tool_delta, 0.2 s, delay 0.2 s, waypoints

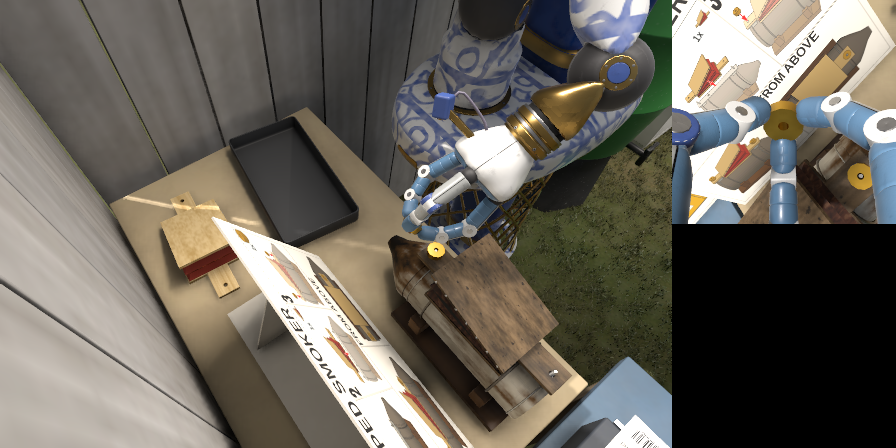R 98 454 304, -69 68 -25, 46 68 57, 19, tips 0 -18 145, 15 9 145, -15 8 145. Base. Camera 719, -1 83 55, 100 1 0

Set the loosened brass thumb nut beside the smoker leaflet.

R558544571479512556486t500517490i479489486m522488485 B500500500
